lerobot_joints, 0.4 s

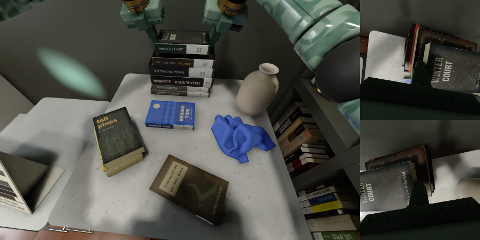R joints 111 -1 -64 39 100 -103 64, 746 -18 963, 35 20 -92, 13 -98 -17, 0. L joints 128 25 -107 62 129 -82 61, 736 174 961, 36 -16 -92, 1 -98 17, 0. Torso joints 165. Base. Head 9 52. Camera 225 11 1189, 61 9 -78, 15 -99 0
{"right_j1.pos": 110.6, "right_j2.pos": -1.4, "right_j3.pos": -63.6, "right_j4.pos": 39.0, "right_j5.pos": 99.8, "right_j6.pos": -102.7, "right_j7.pos": 64.1, "right_grip.pos": 0, "left_j1.pos": 127.5, "left_j2.pos": 24.7, "left_j3.pos": -106.8, "left_j4.pos": 61.5, "left_j5.pos": 128.7, "left_j6.pos": -81.7, "left_j7.pos": 60.9, "left_grip.pos": 0, "t1.pos": 165.4, "forward.pos": 0.0, "left.pos": 0.0, "turn_left.pos": 0.0, "pan.pos": 8.6, "tilt.pos": 51.6}

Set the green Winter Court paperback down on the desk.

{"right_j1.pos": 110.4, "right_j2.pos": -1.6, "right_j3.pos": -63.2, "right_j4.pos": 39.6, "right_j5.pos": 100.3, "right_j6.pos": -102.0, "right_j7.pos": 64.0, "right_grip.pos": 0, "left_j1.pos": 127.4, "left_j2.pos": 24.7, "left_j3.pos": -106.2, "left_j4.pos": 62.0, "left_j5.pos": 129.1, "left_j6.pos": -80.8, "left_j7.pos": 60.6, "left_grip.pos": 0, "t1.pos": 165.6, "forward.pos": -15.9, "left.pos": 4.8, "turn_left.pos": 1.8, "pan.pos": 8.6, "tilt.pos": 51.6}
